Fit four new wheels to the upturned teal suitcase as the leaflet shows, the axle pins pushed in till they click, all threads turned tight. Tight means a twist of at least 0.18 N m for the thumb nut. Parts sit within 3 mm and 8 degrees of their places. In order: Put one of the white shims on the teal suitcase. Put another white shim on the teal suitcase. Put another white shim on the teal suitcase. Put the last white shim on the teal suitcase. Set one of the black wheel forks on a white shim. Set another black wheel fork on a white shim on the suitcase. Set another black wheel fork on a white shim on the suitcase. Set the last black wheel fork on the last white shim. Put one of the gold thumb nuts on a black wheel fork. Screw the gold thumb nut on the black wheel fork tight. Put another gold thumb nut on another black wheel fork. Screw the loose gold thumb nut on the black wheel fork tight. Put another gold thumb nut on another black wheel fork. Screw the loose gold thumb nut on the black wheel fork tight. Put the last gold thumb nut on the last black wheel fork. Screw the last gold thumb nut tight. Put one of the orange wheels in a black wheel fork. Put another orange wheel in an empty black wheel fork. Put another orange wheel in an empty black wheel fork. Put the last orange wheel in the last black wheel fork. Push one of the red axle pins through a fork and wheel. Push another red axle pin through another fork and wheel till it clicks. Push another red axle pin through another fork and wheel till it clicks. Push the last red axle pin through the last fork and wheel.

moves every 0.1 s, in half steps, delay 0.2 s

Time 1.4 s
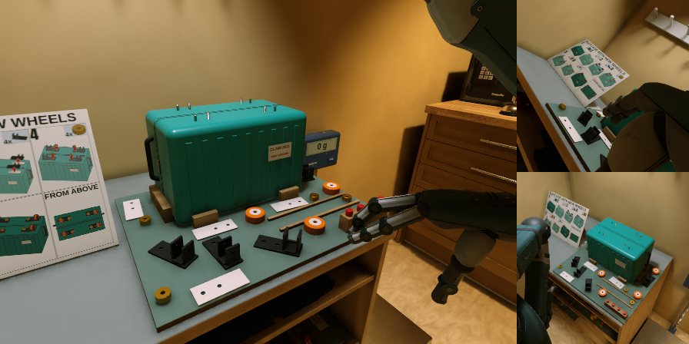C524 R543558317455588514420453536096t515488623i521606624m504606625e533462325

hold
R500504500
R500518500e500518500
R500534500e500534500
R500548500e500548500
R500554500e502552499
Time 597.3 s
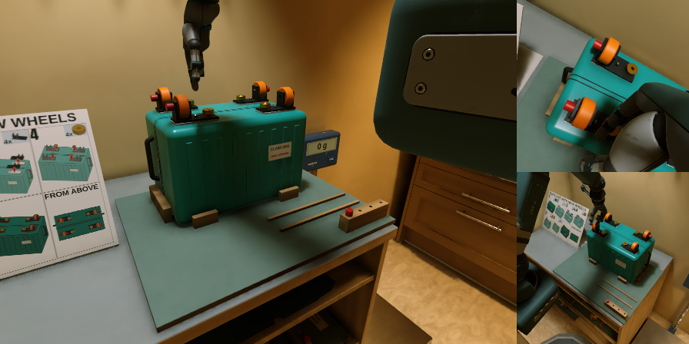C524 R474517395499589454478544587013t516527625i515567625m506544571e529398344

R595568495522540526500m500500502
R594570496522540526500
R594570496522540526500m500500502
R591572495524540526500
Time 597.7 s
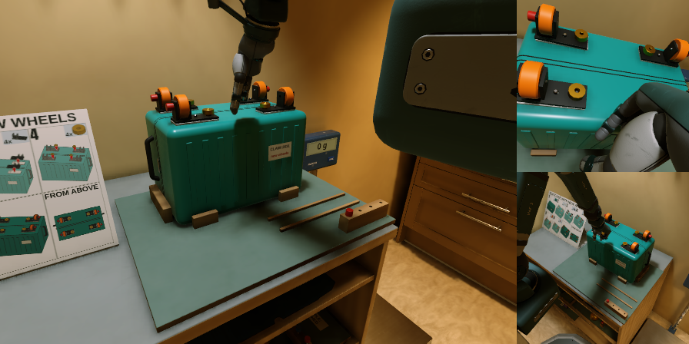C524 R492531394470592474500528596013t516527625i515566626m506544573e534398348

R592572492524540528500
R592572490524540526500
R591570488524538526500
R590570486525538525500
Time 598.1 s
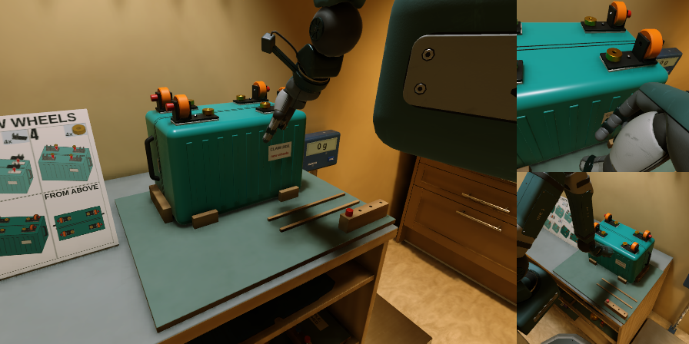C524 R510545394448585500524515596013t516527625i515566626m506544574e535413365

R591568482525538525500
R592566479525538525500
R591564476525538523500
R591562469524538521500
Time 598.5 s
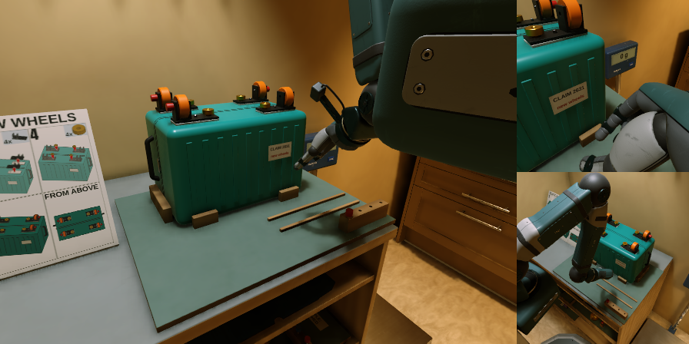C524 R528559391437572529548506588013t516527625i515566626m506544575e542445383

R590558465523538520500
R584552461520536516500
R571548459515530512500
R554540465509524508500
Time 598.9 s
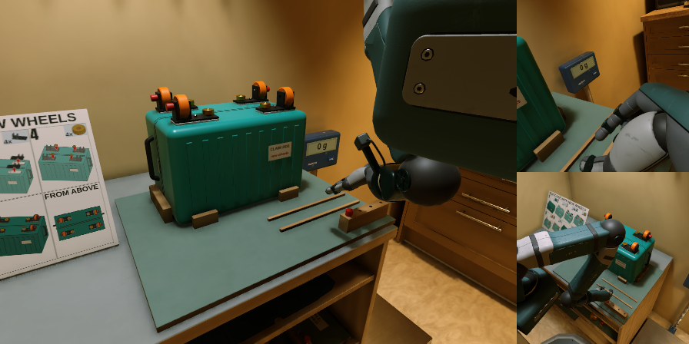C524 R547571386439555557569502572013t516527625i515566626m506544575e558477387

R531524479503514503500
R512508492
hold
hold
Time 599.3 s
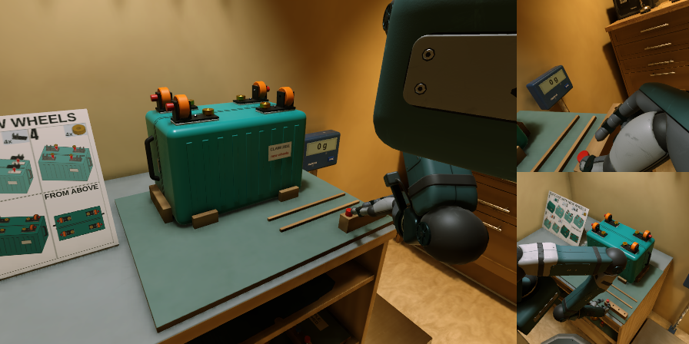C524 R557578380445549568578502562013t516527625i515566626m506544575e566488385

hold
hold
hold
R498500501
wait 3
R492508509503498501500
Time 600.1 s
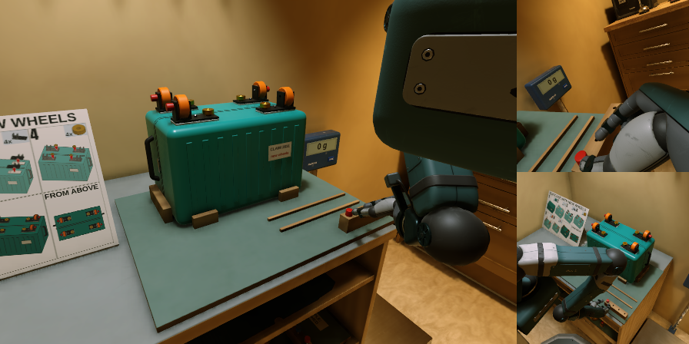C524 R556578380445549567578502562013t516527625i515566625m506544575e566488385

R486514515503494501500
R483518518504494499500
R485516518504494499500
R488514515
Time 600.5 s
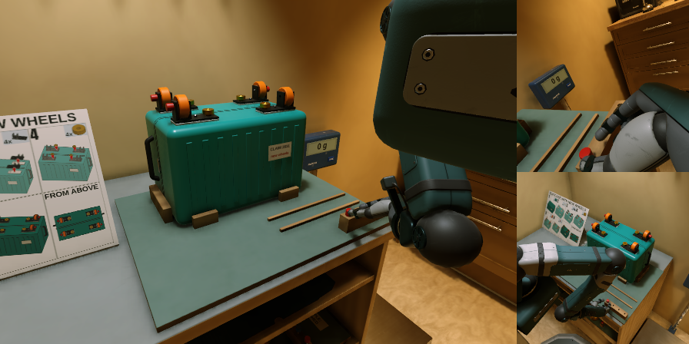C524 R554580383443548567576501565013t516527625i515566625m506544575e563489385

R491510511502496499500
R494504506
hold
hold
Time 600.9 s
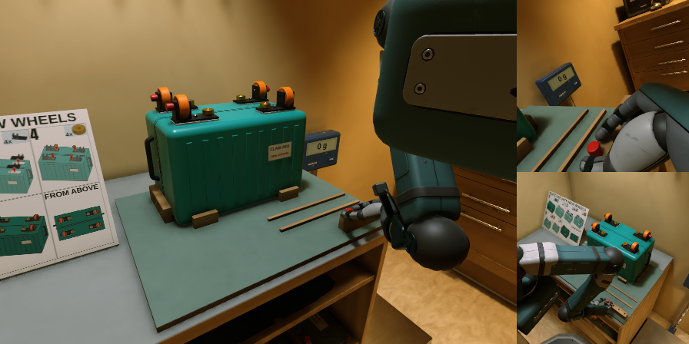C524 R552582385441547566575500567013t516527625i515566625m506544575e561490384

hold
Rt499506500i500495500
hold
Ri500495500
Rt500505500i500494500
Rt500505500i500494500
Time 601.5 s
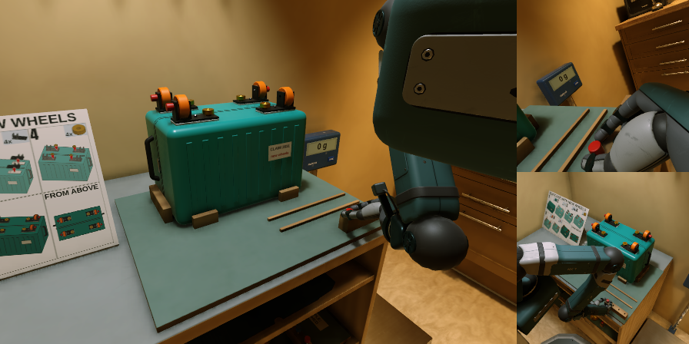C524 R552582385441547566575500567006t515532625i515562626m506544575e561490384

Rt500503499i500497499
Rt501506497i501494497m500500498
Rt501510496i502491496m500500497
hold
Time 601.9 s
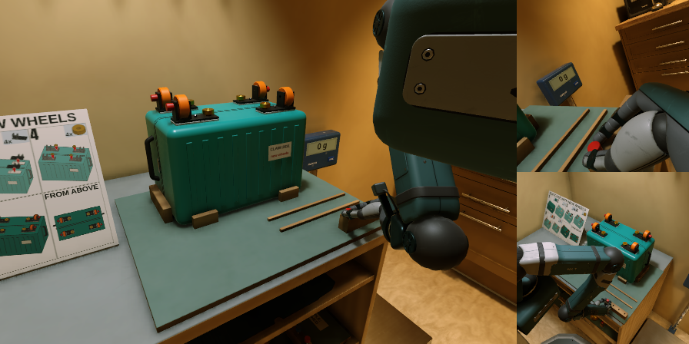C524 R552582385441547566575500567004t515533625i515560626m506544575e561490384

Rm500500497
Rm500500497
Rm500500497
hold
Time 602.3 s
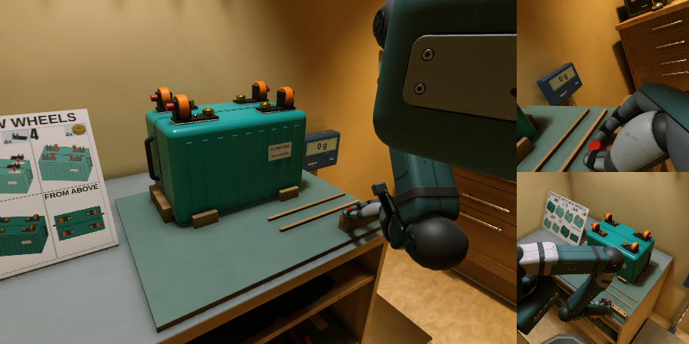C524 R552582385441547566575500567003t515534624i516560625m506544570e561490384

R500494500m500500497
R500480500
R500470500
R500468500501500502500m500500497
R498466501
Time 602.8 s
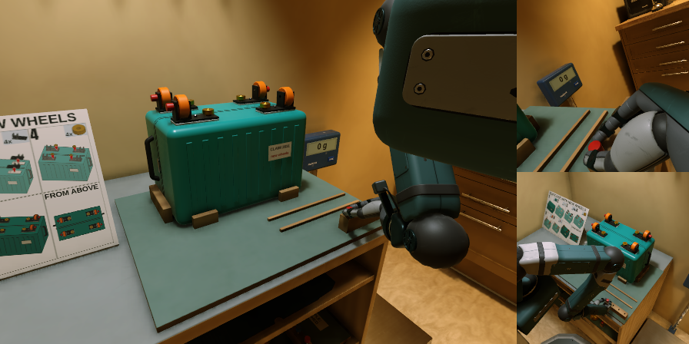C524 R552580385441547566575500567003t515534624i516560625m506544567e561487385

R499460503499500503500
R498454511492502507500m500501498
R493452528480504515500
R489450542469508521500
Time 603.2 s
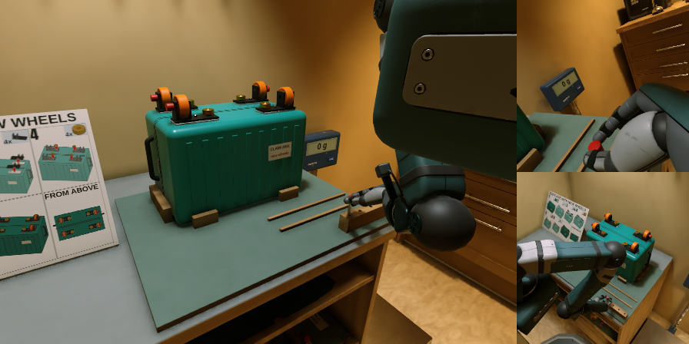C524 R552572386441547566575502566003t515534624i516560625m506544564e561478387

R486450551460512526500
R485448556455516528500
R486448558450520527500
R486448558448524526500
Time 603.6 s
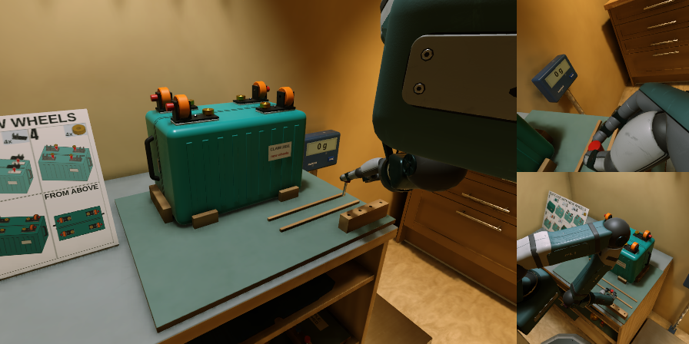C524 R549562395437551558576529558004t515534624i516560625m506545563e558446386

R484448558446526522500
R484450558445528519500
R486450560446532516500
R486450560445534512500
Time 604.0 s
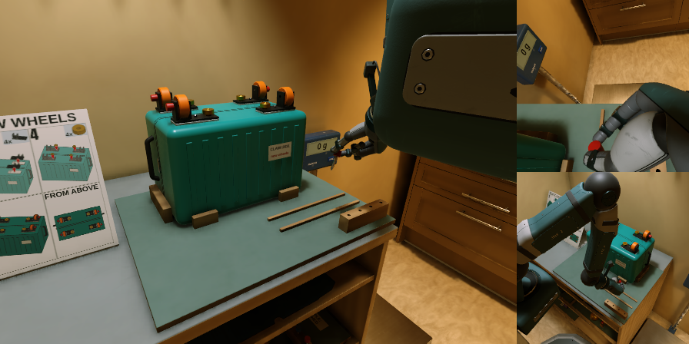C524 R545551407436559549576559527004t515534624i516560625m506545563e556414372

R485452562446534508500
R485452562446534503500
R485454562447536499500
R483454561447536495500
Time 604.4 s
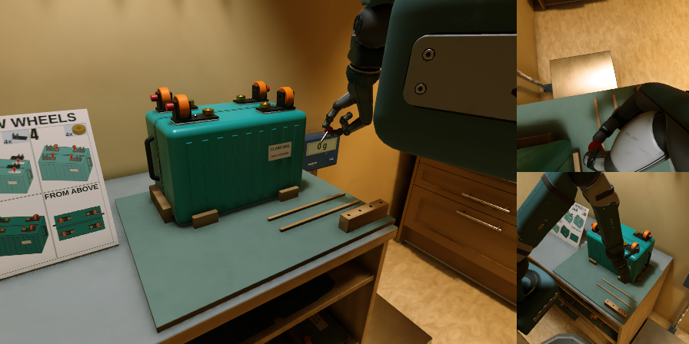C524 R542541419442572539572567484004t515534624i516560625m506545563e555405363

R481454561449536492500
R479456564449536488500
R479460564450536483500
R480464560453532480500
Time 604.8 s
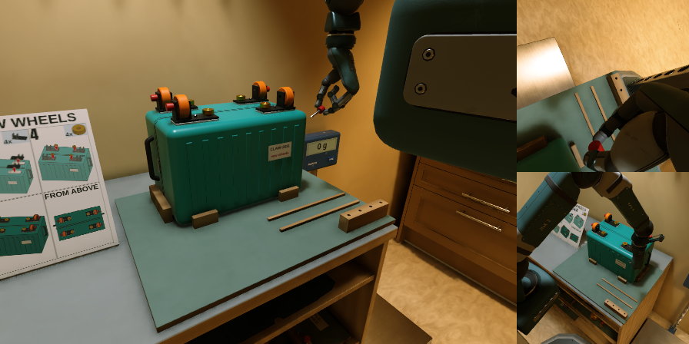C524 R539531432454586524565550443003t515534624i516560625m506545563e552413370

R478470554459526480500t502509498
R478480541469520483500
R478492522478512486500
R481502506489506491500
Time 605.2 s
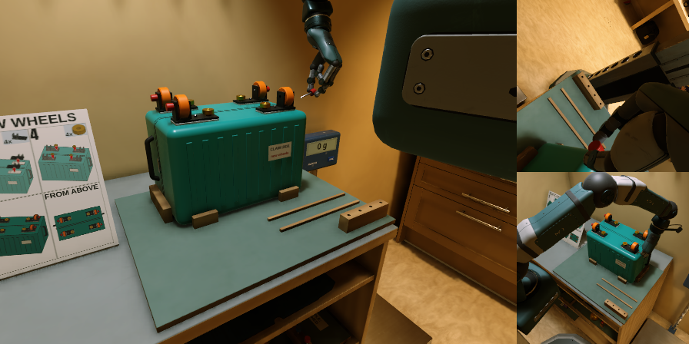C524 R534524443471596504554520418004t515534624i516560625m506545563e547437382

hold
hold
hold
hold
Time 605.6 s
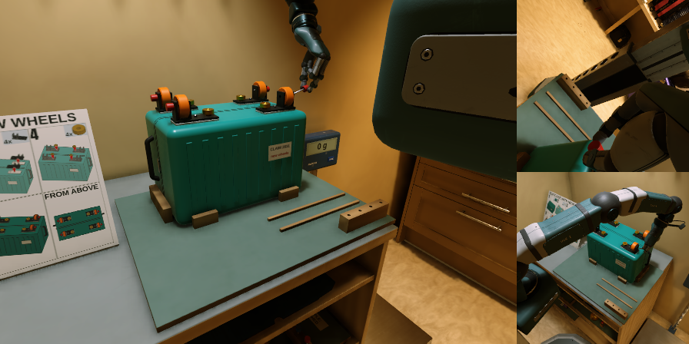C524 R531523444476597498551511415004t516534624i516560625m506545563e545445384

hold
hold
hold
hold
R494500496500498500500
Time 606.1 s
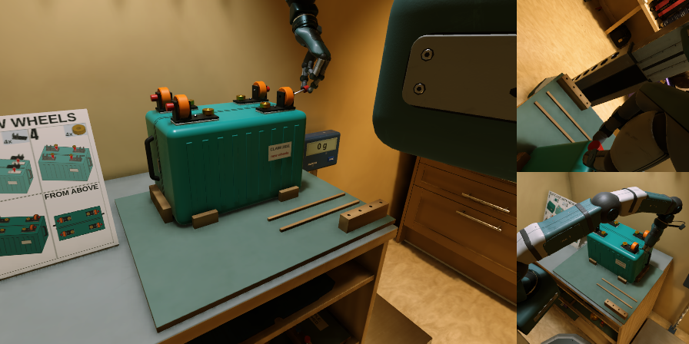C524 R532523444476597498551511415004t516534624i516560625m506545563e545445384

R489502491
R487502492500498500500
R490502495
R492502496499500498500
R492502496
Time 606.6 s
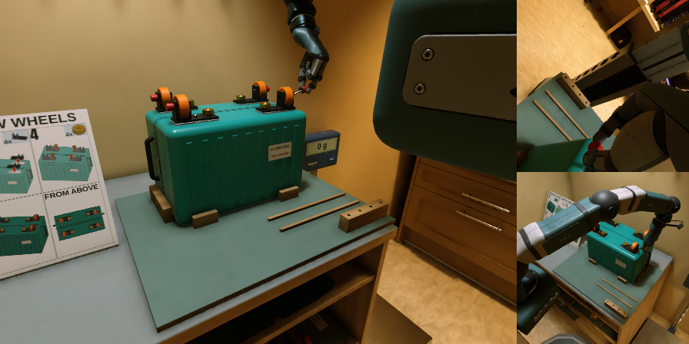C524 R530524443476597498552511415004t516534624i516560625m506545563e544443383

R494502496
hold
hold
hold
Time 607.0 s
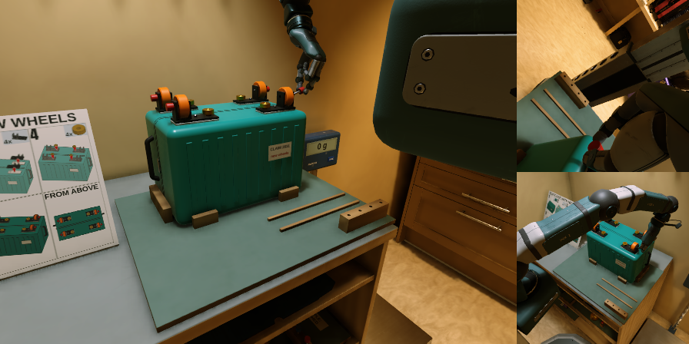C524 R528524442477597498552510415004t516534624i516560625m506545563e543443383

R500504500
R500506500
R500508500
R498508501
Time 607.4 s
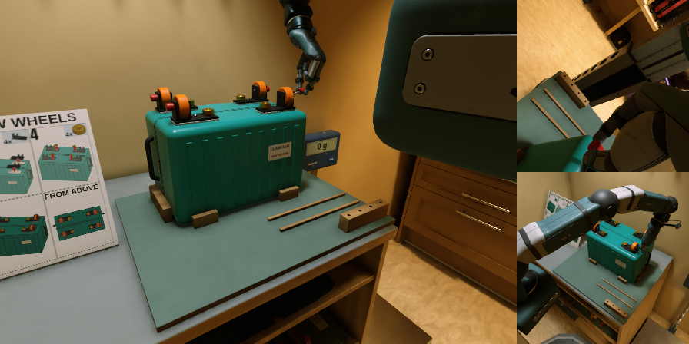C524 R528525442477597498552510415004t516534624i516560625m506545563e543443383

R495510497
R492508496
R494504496
R497502499500500500500
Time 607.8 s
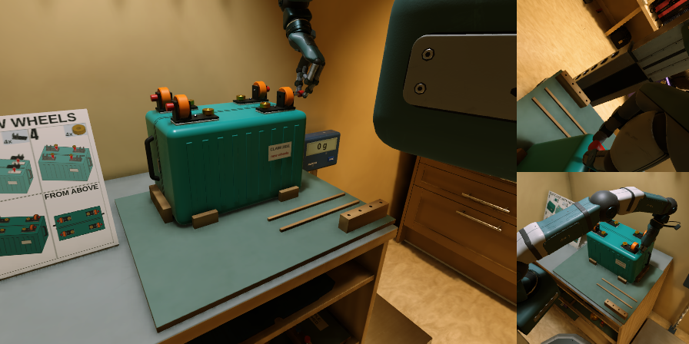C524 R528527442477597497552510415004t516534624i516560625m506545563e542444383

hold
hold
hold
R494500496t500513496i501488496
